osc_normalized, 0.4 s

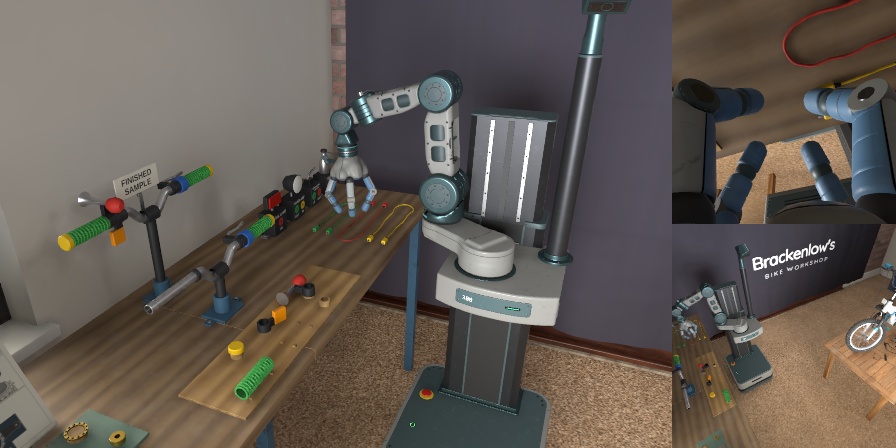R -21 -418 929, 4 9 -99, -42 90 7, 56, tips 0 -37 157, 37 0 157, 0 38 158, -38 0 158. Base. Camera 1353 193 1570, -82 -40 -42, -43 90 -2

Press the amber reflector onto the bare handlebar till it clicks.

[0.000, 0.000, 0.000, 0.000, 0.000, 0.000, 0.31, 0.000, 0.000, 0.000, 0.000, 0.000, 0.000, 0.000, 0.000, 0.000, 0.000, 0.000, 0.000, 0.744, 0.002, 0.009]
